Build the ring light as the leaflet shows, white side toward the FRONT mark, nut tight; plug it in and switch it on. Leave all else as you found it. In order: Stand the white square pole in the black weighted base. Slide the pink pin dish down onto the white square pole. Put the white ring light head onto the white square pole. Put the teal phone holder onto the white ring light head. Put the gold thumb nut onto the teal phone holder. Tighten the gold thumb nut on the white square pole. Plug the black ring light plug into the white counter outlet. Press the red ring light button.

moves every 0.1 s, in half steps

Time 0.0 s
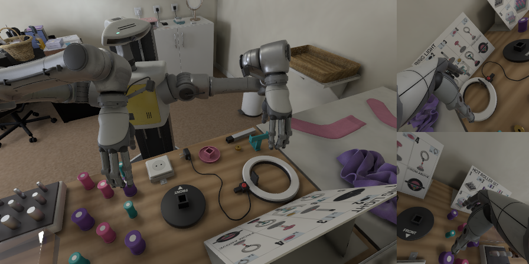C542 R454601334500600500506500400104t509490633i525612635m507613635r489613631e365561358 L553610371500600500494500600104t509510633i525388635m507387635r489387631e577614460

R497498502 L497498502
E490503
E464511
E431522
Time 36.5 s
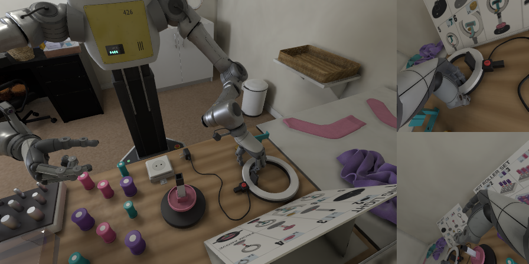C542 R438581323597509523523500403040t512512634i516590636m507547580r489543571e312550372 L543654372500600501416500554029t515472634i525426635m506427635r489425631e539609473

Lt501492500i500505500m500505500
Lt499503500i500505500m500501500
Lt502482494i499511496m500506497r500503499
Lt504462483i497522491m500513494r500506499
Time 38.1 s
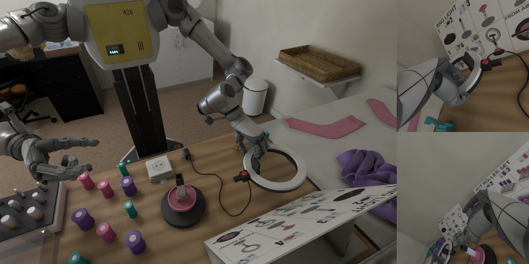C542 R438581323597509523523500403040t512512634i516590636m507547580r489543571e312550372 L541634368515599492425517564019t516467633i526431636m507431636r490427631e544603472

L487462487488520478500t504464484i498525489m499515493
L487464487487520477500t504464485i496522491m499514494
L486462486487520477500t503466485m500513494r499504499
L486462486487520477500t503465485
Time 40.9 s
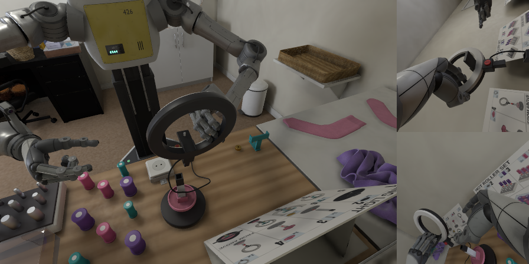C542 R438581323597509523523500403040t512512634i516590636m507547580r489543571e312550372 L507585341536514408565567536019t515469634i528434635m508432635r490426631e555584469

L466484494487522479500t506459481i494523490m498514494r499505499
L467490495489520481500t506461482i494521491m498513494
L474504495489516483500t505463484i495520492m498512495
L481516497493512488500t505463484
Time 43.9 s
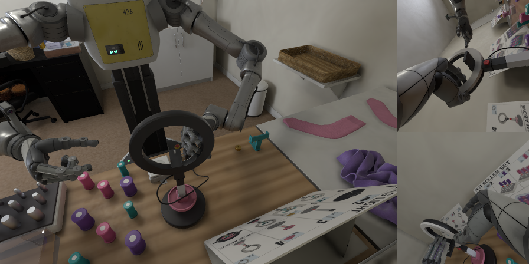C542 R438581323597509523523500403040t512512634i516590636m507547580r489543571e312550372 L499598339523497403582554518020t515469634i526433635m507432635r489428631e553583462

L501508503t503465485m499511495
L501506503t503464485i497520492m499512495
Lt504462483i498522491
Lt504460481i498523490m499513494r500504499
Lt504460481
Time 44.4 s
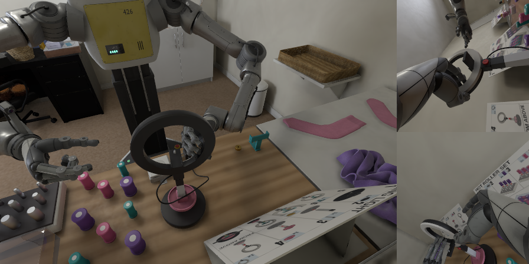C542 R438581323597509523523500403040t512512634i516590636m507547580r489543571e312550372 L500599339523497403582555517020t515468634i526433635m506432635r489428631e553583462

Lt502469488i497517493m500510496r500503499
Lt501489497i498506498m500503499r500501500
L499500504t500501500i499500500m501500500r500499500
Li501499500m500499500
Lr500499500
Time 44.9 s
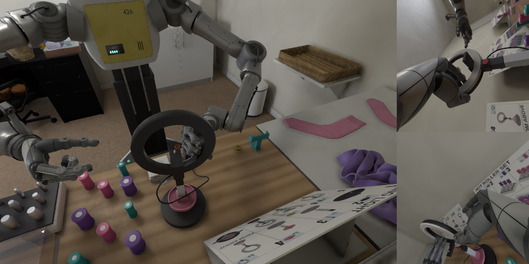C542 R438581323597509523523500403040t512512634i516590636m507547580r489543571e312550372 L500599339523497403582554518024t515471634i525431635m507431636r489427631e553583462

Lt500500499i500499500m500499500r500498500
Lt500502500i500498500m500497500r500497500
Lt499505500i500494500m500493500r500493500
L499498504t499508500i500489499m500490499r500490500
L497498515t498509500i499488500m500489500r500488501
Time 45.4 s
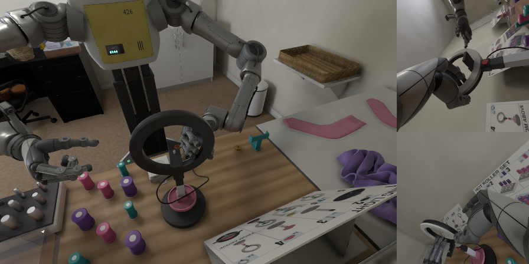C542 R438581323597509523523500403040t512512634i516590636m507547580r489543571e312550372 L499599339523498403582554518035t514475634i526424635m507424635r489420631e553583462

L496498528t498510500i499489500m500489500r500488500
L494502549t498510500i500490500m500490500r500489500
L498506568501500498500t498510500i500490500m500489500r500489500
L513516581504500493500t498511500i500490500m500489500r500489500
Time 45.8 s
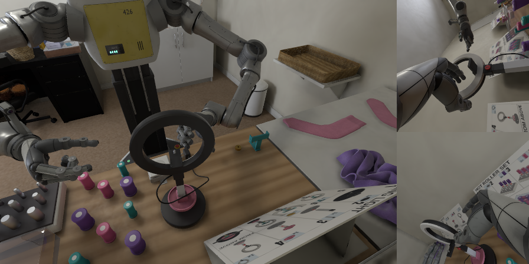C542 R438581323597509523523500403040t512512634i516590636m507547580r489543571e312550372 L498600349523498403583553518061t512487634i525410635m507411635r489405631e556584470

L531524583505500489500t498511500i500489500m500489500r500489500
L547532577506500487500t498511500i500489500m500489500r500489500
L556538571509500487500t498511500i500489500m500489500r500489500
L560538569510500485500t498511500i500492501m500489500r500492500
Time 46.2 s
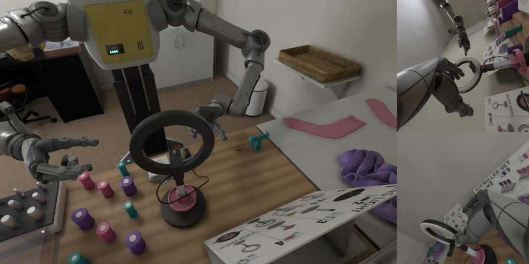C542 R438581323597509523523500403040t512512634i516590636m507547580r489543571e312550372 L507607366523502403587545521089t510501634i525396635m507397635r489391631e562577484

L561540567511498483500i500493500m500492500
L561540567511498483500
L563540568510500485500
L562538566510500485500
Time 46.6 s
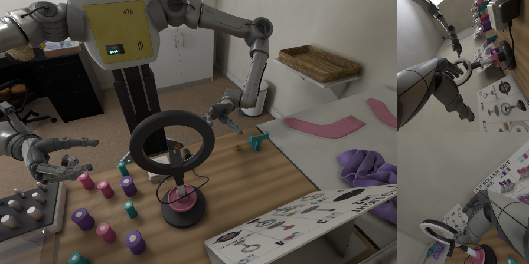C542 R438581323597509523523500403040t512512634i516590636m507547580r489543571e312550372 L521616381524506403591532525103t509509633i525389635m507389635r488387631e566568496

L560540564511498483500
L560540564511498483500r500501500
L561538567510498485500
L559538566510498485500
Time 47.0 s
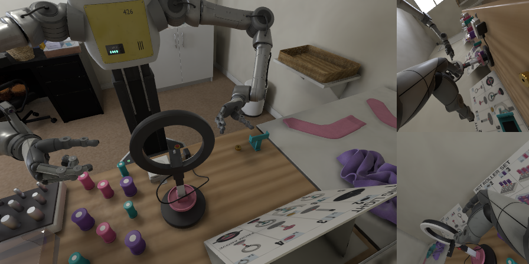C542 R438581323597509523523500403040t512512634i516590636m507547580r489543571e312550372 L534625395526511404594519528103t509509633i525389635m507389635r488388631e567560505

L559540566513500484500
L561540563513500484500
L562540558510498485500
L555536539509498487500
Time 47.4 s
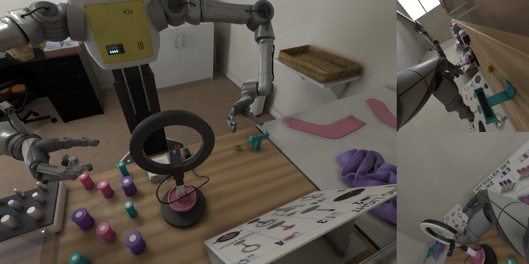C542 R438581323597509523523500403040t512512634i516590636m507547580r489543571e312550372 L548635408528516405596506529103t509508633i525389635m507389635r488388631e567555510

L545530518508498488500
L529518496
L515508481
L504502486
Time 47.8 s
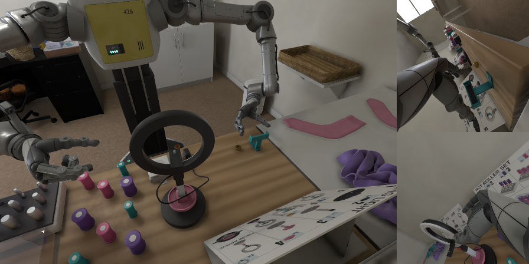C542 R438581323597509523523500403040t512512634i516590636m507547580r489543571e312550372 L555640409529517406596500529103t509508633i525389635m507389635r488388631e568556509

hold
hold
L497496501
hold
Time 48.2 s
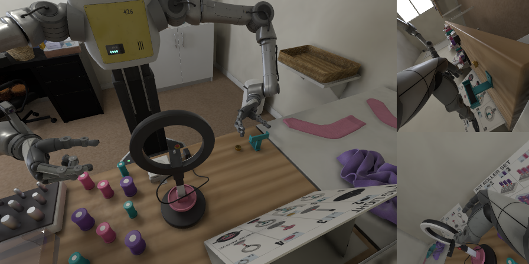C542 R438581324597509523523500403040t512512634i516590636m507547580r489543571e312550372 L555640408529518406595500530103t509508633i525389635m507389635r488388631e568556508

Li499499500m499507500r500502500
Lt500501500i496499499m498531494r499521500
L499498502i493499499m499556471r499554484
Lt500501500i493499499m501553452r500563457
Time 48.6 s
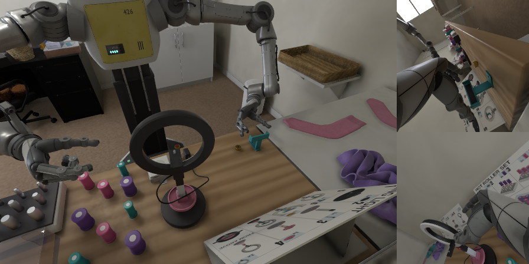C542 R438581323597509523523500403040t512512634i516590636m507547580r489543571e312550372 L555640408529518406595500530088t509509633i521389635m507422628r487413630e568556508

Li497499500m499532457r501544443
Lm500511473r502516456
Li498500500m501502490r501502480
Li498500500m501500495
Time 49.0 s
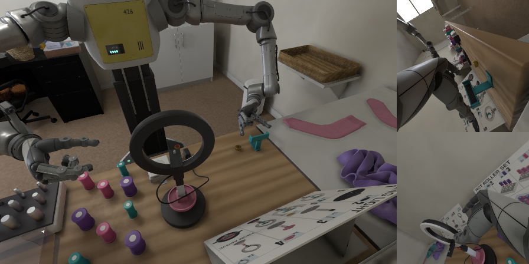C542 R438581323597509523523500403040t512512634i516590636m507547580r489543571e312550372 L556640408529518406595500530073t509510633i518389635m506453583r489457573e568556508

L498498499r500500499
L503502485
L506504473m500500499
L507504471
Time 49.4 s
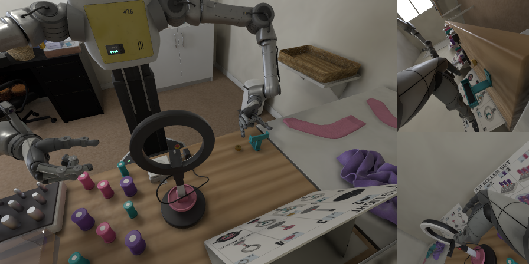C542 R438581323597509523523500403040t512512634i516590636m507547580r489543571e312550372 L556641405529518406596500530073t509510633i516389635m507453581r489457572e568557506

L507502476501502498500
L503500485
L502500494
hold
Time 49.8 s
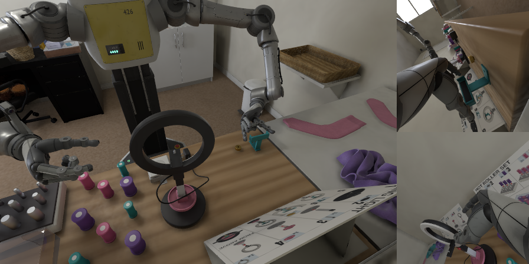C542 R438581323597509523523500403040t512512634i516590636m507547580r489543571e312550372 L558641401528518406596500529073t509510633i516389635m507453580r489457572e568559503

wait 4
L497496501
hold
hold
hold
L498498503t501495501i500504501
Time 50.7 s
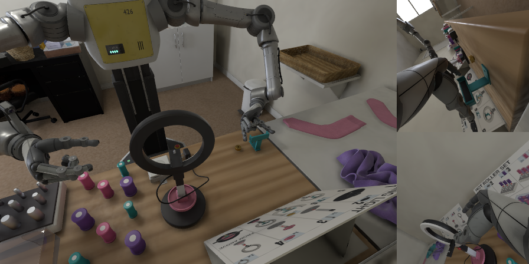C542 R438581323597509523523500403040t512512634i516590636m507547580r489543571e312550372 L558641401528518406596499529073t509510633i516389635m507453580r489457572e568558503

Lt501492501i500507501
L499498502t502489500i500509500
Lt502490500i500507499
Lt502491500
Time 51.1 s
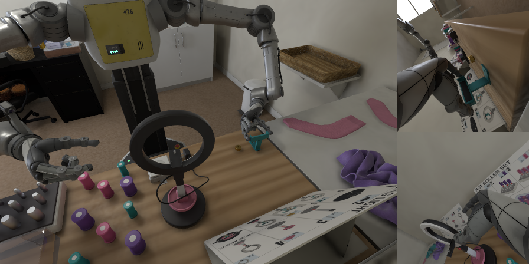C542 R438581323597509523523500403040t512512634i516590636m507547580r489543571e312550372 L558641401528518406596499529056t511498634i516400636m507453580r489457572e568558503

Lt501496500i500505499
Lt500501500i500505500
Lt501480499i501522500m500500498r500500498
Lt503455493i503542494m500500496r500500497
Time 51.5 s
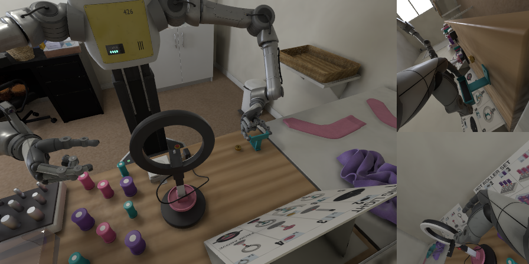C542 R438581323597509523523500403040t512512634i516590636m507547580r489543571e312550372 L558641401528518406596499529052t511496634i516405635m507453580r489457571e568558503

L497496501t507437482i506557483r500500497
L497486501t506439482m500500497r500500497
L497470501t506439481i506559481m500500497r500500497
L494448498t504450486i506559486m500500497r500500497
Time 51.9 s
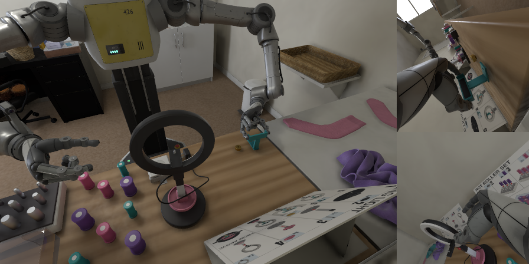C542 R438581323597509523523500403040t512512634i516590636m507547580r489543571e312550372 L558638401529518406596499529045t513486634i517397633m507453575r489457567e568556504

L483430493499500502500t502464491i504555491m500500497r500500497
L463422483t500474495i503548496m500500497r500499497
L444422472500502500500t499482498i506540500m500500497r500499497
L430432465t498489499i504529501m500500497r500499497
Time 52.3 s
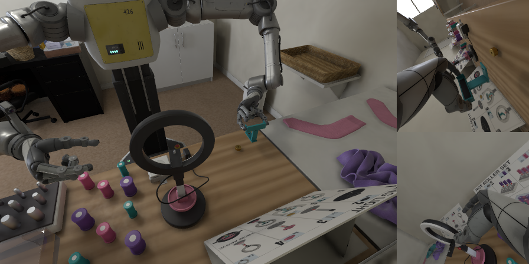C542 R438581324597509523523500403040t512512634i516590636m507547580r489543571e312550372 L550623397529518406596500529048t512492634i517402635m507453571r489456563e568546507

L423440461500504500500t499490500i501515501m500500497r500499497
L419444460t499485499m500500497
L419446460497504501500t500473498i500524499m500499499r500498499
L417448462t502456492i502541493m500499501r500499501
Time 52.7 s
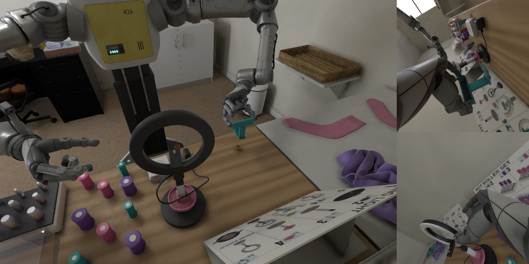C542 R438581323597509523523500403040t512512634i516590636m507547580r489543571e312550372 L533611388527518405596500527050t511494634i517404635m507452568r489454561e569546505

L417450462500504500500t505442484i505556484m500499501r500499501
L419450460t505442483i505557483e501528467
L417450459t504444484i506556484m500500499r500500499
L417450459497504501500t503454489i505553489
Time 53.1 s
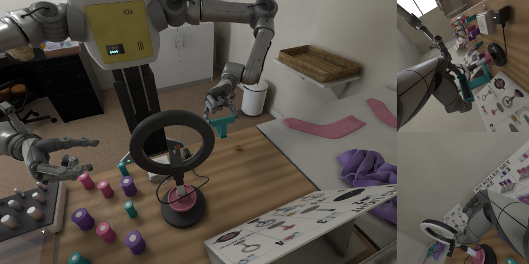C542 R438581323597509523523500403040t512512634i516590636m507547580r489543571e312550372 L516600378526519405597499526046t512488634i521399634m507451569r489454561e568553499

L419450460t501467494i499547494m500500498r500499498e494546448
L419450460497502501500t500476497i499539497m500499497r500499498e494506419
L418452457497502501500t499484499i498530500r500499498e493476402
L416452456498502499500t499489500i499518501m500499498e488470396
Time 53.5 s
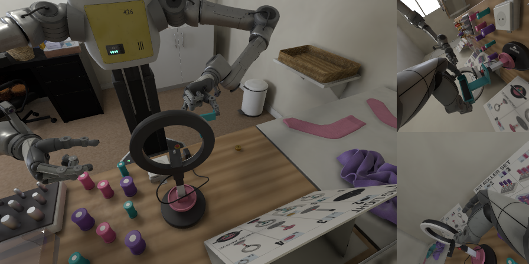C542 R438581323597509523523500403040t512512634i516590636m507547580r489543571e312550372 L498590369523518404597500523050t511493634i518404635m507451566r489453559e567555483

L419452456t500487499i499513500m500500501e482470397
L425454450500502500500t501478498i501520499m500501502r500501502e474472396
L433458438t503460494i503537495m500501504r500501503e470476401
L458472426t505442484i505556484e467488413
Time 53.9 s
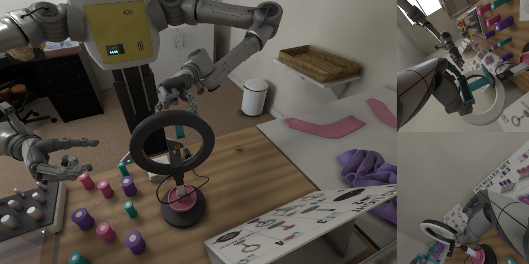C542 R438581323597509523523500403040t512512634i516590636m507547580r489543571e312550372 L482581357522518404598500522050t511494634i517404635m507451568r489454560e562549462

L485488418t505443484m500500501r500500501e471502435
L505498424t505445486i503555485e478514457
L512502438t504454489i499552488m500500499r500500499e482520469
L513504458t502466493i499547493m500500498e486522478
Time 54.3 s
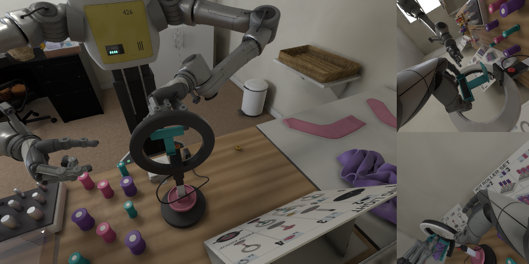C542 R438581323597509523523500403040t512512634i516590636m507547580r489543571e312550372 L481580340521518404598500522047t512488634i515399634m507451569r489454561e557551451

L509504475t501474496i504539497r500499498e492520490
L507504490t500483499i501529500m500499498e494514494
Lt500489500i502518501e496506495
L501498503t500489500i501512501
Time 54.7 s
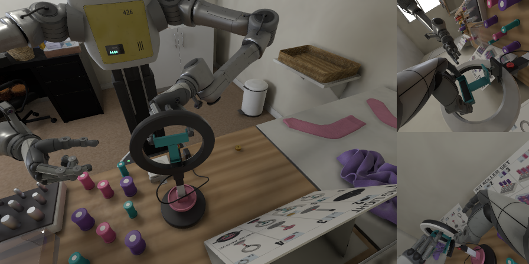C542 R438581323597509523523500403040t512512634i516590636m507547580r489543571e311550372 L482581337522518404598500522051t511495634i516405635m507451566r489453559e556553449

Lt501481499i501516500m500501502r500501501
Lt502467496i501531497m500501503r500501502
Lt504449488i504550488m500501503
Lt506440482i506559482m500500501
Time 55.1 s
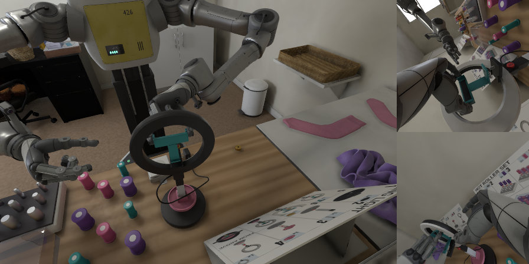C542 R438581323597509523523500403040t512512634i516590636m507547580r489543571e312550372 L482581337522518404598500522049t511493634i516404635m507452569r489454561e556552449

Lt506442483i507557483
L502498504t504449486i506555486m500500499r500500499
Lt502462492i505551492m500500498
Lt500473496i497545496r500499498
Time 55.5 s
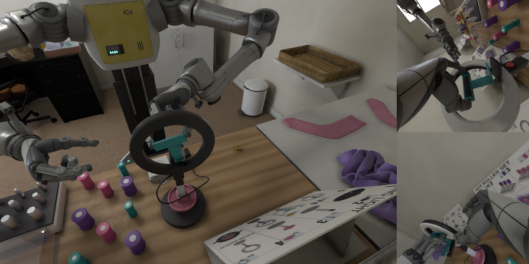C542 R438581323597509523523500403040t512512634i516590636m507547580r489543571e312550372 L482581337522518404598500522044t513486634i539401634m507451568r489454560e556552450

Lt503480498i479535498m500499498
L501498503499500502500t502488499i492526500m500499498r500499498
L502498501497498505500t503491500i497513500
L503498502496498507500t504482499i500517500m500501501r500501501
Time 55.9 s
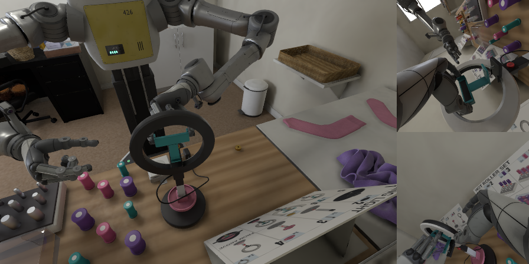C542 R438581323597509523523500403040t512512634i516590636m507547580r489543571e312550372 L482581337522517404597502523051t511495634i515404635m507450566r489453558e556554450

L505498503494496508500t505468497i503530498m500501503r500501503
L505500503494496508500t506452490i505545491
L506498502494496508500t507446487i506552487r500500501
L506500502496496507500t507445486i506554486
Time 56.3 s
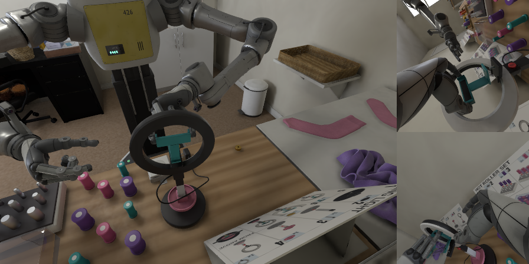C542 R438581323597509523523500403040t512512634i516590636m507547580r489543571e312550372 L484581337523515404596509525049t512493634i518404636m507451569r489454561e556561452

L503504502t506449487i503552487m500500499
L501506503t506455490i504548490r500500499
L499508504t504466494i507542495
L499508504t502475497i505534498m500499499r500499499
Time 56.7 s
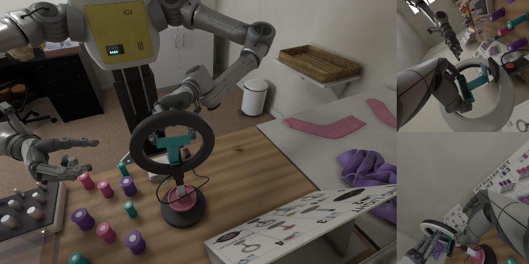C542 R438581323597509523523500403040t512512634i516590636m507547580r489543571e312550372 L484582337524515404596510526048t512490634i516401635m507451568r489454560e556564453

L499506502t501484499i501524500r500499499
L499508502t501489500i501517501m500500499
L501508503t501490500i501512501
L501506503t502483499i502518500m500501502r500501501
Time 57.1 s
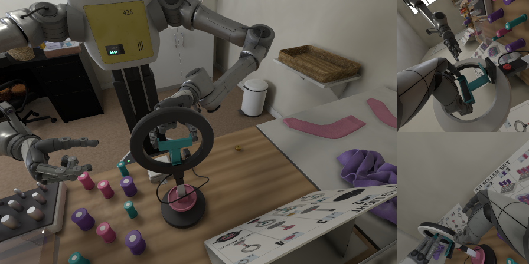C542 R438581323597509523523500403040t512512634i516590636m507547580r489543571e312550372 L484585337524515404596510526051t511495634i516404636m507451567r489453559e555566453

Lt503466496i503532496m500501503r500502503
Lt505448488i505551488
Lt507439481i506560481m500500501r500500501
Lt507441483i505557483m500500499r500499499
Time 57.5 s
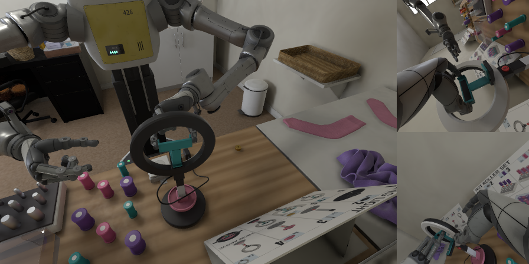C542 R438581323597509523523500403040t512512634i516590636m507547580r489543571e312550372 L484585337524515404596510526048t512492634i517403635m507452569r489454562e555566453

Lt505447486i504555485
Lt503461491i504553491m500499498r500499498
Lt501472495i500547495m500499498
Lt501480498i492538498m500499498r500499498
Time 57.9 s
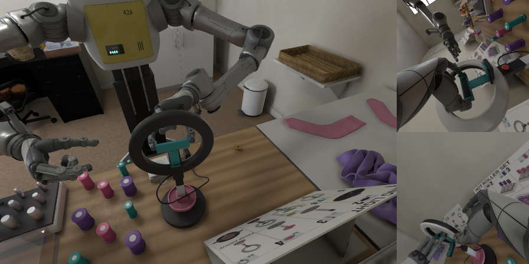C542 R438581323597509523523500403040t512512634i516590636m507547580r489543571e312550372 L484585337524515404596510526046t512487634i521398634m507451567r489453560e555566453

Lt501488499i496528500m500499498
Lt502490500i500516501m500500499
L499498504t502485499m500500501r500501501
Lt503473498i502525499m500501503r500501502
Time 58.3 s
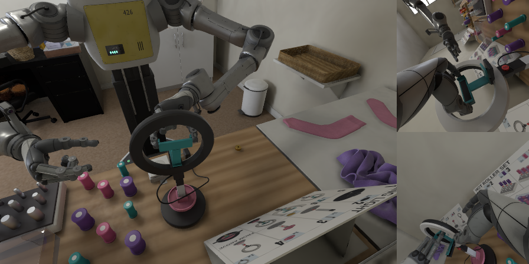C542 R438581323597509523523500403040t512512634i516590636m507547580r489543571e312550372 L484585337524515404596510526051t511495634i516404635m507451566r489453559e555566453

Lt505456492i504542492m500501504r500501503
Lt507440482i506560481m500501502
Lt507440482r499500500
Lt506445484i504556484m500500499r500500499
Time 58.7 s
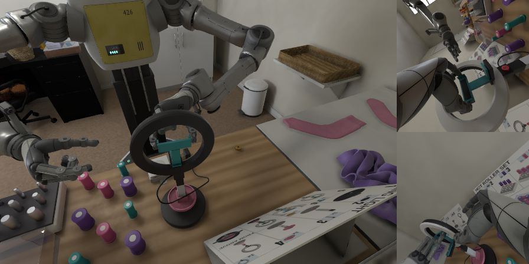C542 R438581323597509523523500403040t512512634i516590636m507547580r489543571e312550372 L484585337524515404596510526047t512489634i520400635m507452569r489454562e555566453

L496498502499502494500t505456489i501554489m500500498
L494498501499502490500t503469494i499549494m500499498r500499499
L494500501501502491500t502478497i497541497m500499498r500499498
L495502504500500493500t501487499i497532500m500499498
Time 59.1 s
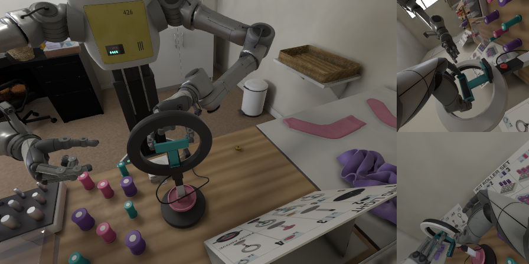C542 R438581323597509523523500403040t512512634i516590636m507547580r489543571e312550372 L483585336524514404597505525048t512490634i517401634m507451567r489453560e555564452

L498502503t502491500i499519501
L498502503t503489500i501512501m500501500
Lt503482499i501515500m500501502r500501501
Lt504468497i502528498m500501503r500501503
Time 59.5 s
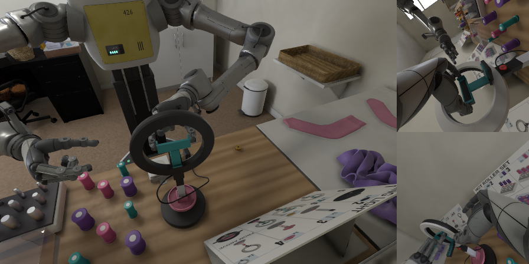C542 R438581323597509523523500403040t512512634i516590636m507547580r489543571e312550372 L483586337524513404597503525051t511495634i516404635m507451567r489453559e555564451

L501500503t506452490i505546490m500500503
Lt507445486i506554486m500500501r500500501
Lt503466496i502534496
L499498504t500495500i500506500m500500499r500500499
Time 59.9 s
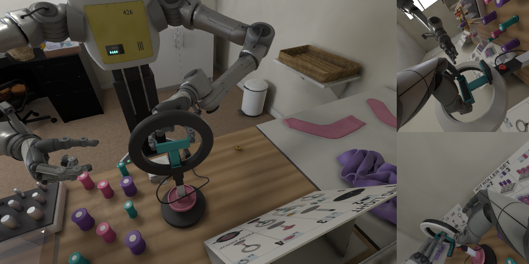C542 R438581323597509523523500403040t512512634i516590636m507547580r489543571e312550372 L483586337524513404597503525049t512493634i513404635m507452569r489454561e555564451

Lt500502500i503500501
Lt500502500
Lt500501500i500499500
Lt500501500
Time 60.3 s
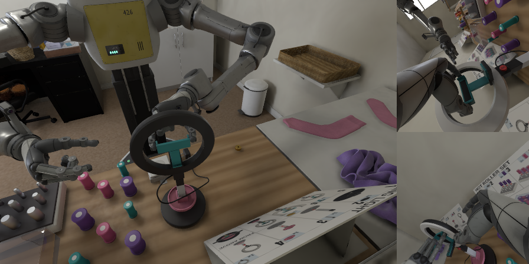C542 R438581323597509523523500403040t512512634i516590636m507547580r489543571e312550372 L483586337524513404597503525054t511497634i516402635m507452568r489454561e555563451

L498498506t500503500i500496500
L496496514t499508500i500492500m500501505r500502504
L495494526t498509500i500490500m500500506r500503507
L492492540t499506500i500495500m500500506r500503507e509484511
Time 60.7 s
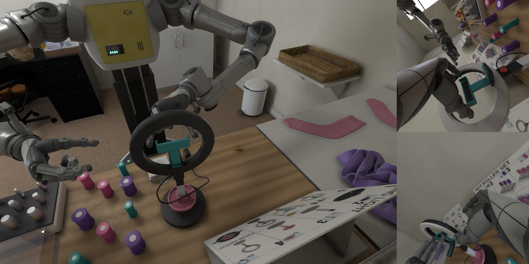C542 R438581323597509523523500403040t512512634i516590636m507547580r489543571e312550372 L482585340524513404597503525067t510505634i516392635m507452573r489456566e556563452

L488488554m500500506r500501506
L485480562m500501505r500500504
L485476562m500501505
L486474553
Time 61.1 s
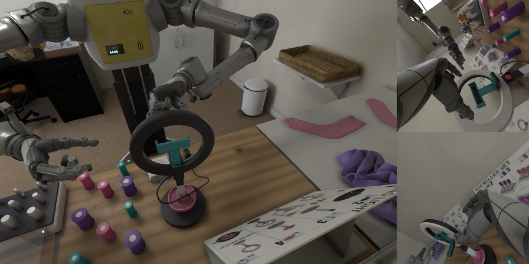C542 R438581323597509523523500403040t512512634i516590636m507547580r489543571e312550372 L479581353524513404597503525067t509506634i516393635m507453579r489457571e559558457

L489476541r500500501
L494482527
L496486517
L498492511
